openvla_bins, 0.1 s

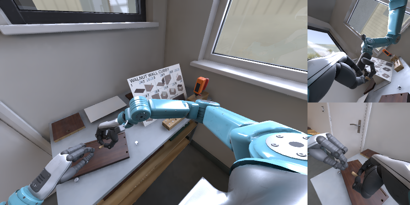R -198 175 408, -27 95 16, -88 -31 36, 0, tips 18 37 106, 19 54 108, 6 45 64. L -217 173 355, 37 -3 93, -28 95 15, 0, tips 16 -37 122, 17 -53 122, 6 -44 73. Base. Head -35 39. Camera 1301, 0 -77 -63

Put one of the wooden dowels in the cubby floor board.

128 129 127 126 128 129 1 128 128 128 128 128 128 128 128 128 128 128 128 128 128 128 5 127 139 131 126 117 132 128 128 129 128 128 128 128 128
